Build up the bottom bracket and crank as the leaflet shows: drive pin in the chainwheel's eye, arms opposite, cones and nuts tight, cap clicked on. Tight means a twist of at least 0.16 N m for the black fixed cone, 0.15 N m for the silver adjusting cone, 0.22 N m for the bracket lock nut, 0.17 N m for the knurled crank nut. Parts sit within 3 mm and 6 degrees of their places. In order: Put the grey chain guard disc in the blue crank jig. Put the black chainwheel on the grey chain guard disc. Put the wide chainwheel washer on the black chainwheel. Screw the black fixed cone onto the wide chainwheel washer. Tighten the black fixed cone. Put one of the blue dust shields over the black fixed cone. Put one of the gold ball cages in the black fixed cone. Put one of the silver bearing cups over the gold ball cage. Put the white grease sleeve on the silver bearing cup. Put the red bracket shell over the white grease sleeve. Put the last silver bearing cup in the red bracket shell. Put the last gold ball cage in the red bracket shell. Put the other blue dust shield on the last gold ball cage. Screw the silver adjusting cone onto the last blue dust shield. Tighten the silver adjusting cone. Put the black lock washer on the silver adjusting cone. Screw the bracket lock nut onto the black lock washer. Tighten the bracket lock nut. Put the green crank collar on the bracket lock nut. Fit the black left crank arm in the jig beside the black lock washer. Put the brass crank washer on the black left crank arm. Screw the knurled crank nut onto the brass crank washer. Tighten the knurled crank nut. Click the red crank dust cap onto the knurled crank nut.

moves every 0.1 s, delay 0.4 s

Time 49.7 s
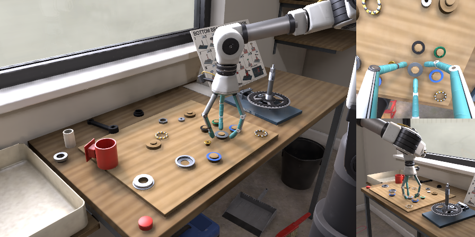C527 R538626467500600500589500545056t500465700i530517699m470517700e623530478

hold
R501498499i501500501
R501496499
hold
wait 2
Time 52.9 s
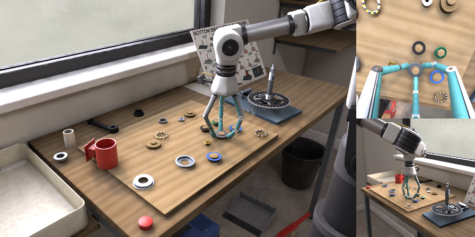C527 R537626467500600500589500545040t500474699i523513699m478514699e622530478

R503473501i492494498m508493498
R506466505
R513460514
R521457523
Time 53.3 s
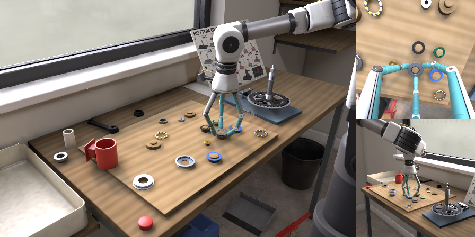C527 R538623467500600500589500545039t500474699i523513699m478514699e623529478

R528456531
R532455535
R534453537
R534452538
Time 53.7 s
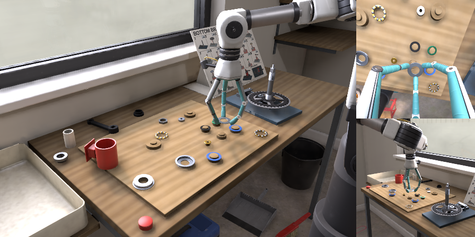C527 R540612470500600500589500545039t500474699i523513699m478513699e626524479

R534452538
R535454539
R537460541
R540467545
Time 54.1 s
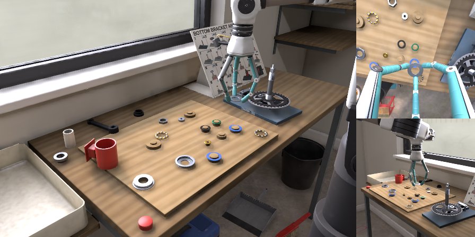C527 R551598481500600500589500545039t500474699i523513699m478513699e637513480

R543479548
R544489550
R544496549
R542499547
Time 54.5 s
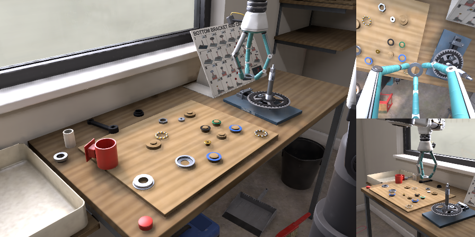C527 R563584495500600500589500545039t500474699i523513699m478513699e648501478

R538500541501501500500
R532500534
R525500526
R518500519501500500500
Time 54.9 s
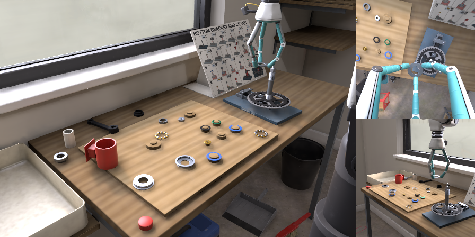C527 R577580511500600499589500545039t500474699i523513699m478513699e656493474

R510500511
R505499504m508492497
hold
hold
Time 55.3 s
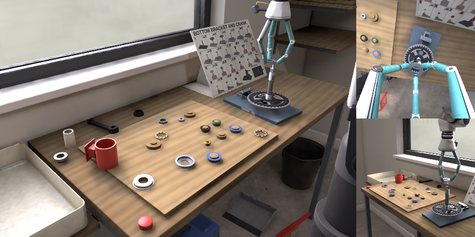C527 R588581523500600499589500545039t500474699i523513699m478513699e659490472

hold
R502507497t500507499i493493498
R504517496
R504531496
R503541497i493495498m507494498
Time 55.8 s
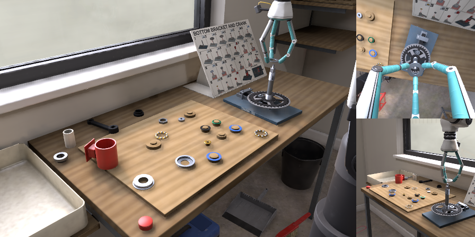C527 R590581525500600500589500545039t500474699i523513699m478512699e659490472

R501548498
R500550498
R500549498
R500546498
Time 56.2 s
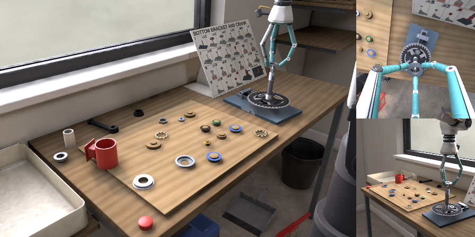C527 R591586525500600500589500545040t500473699i523512699m478512699e659490472

R500538498
R500528498
R500516498
hold
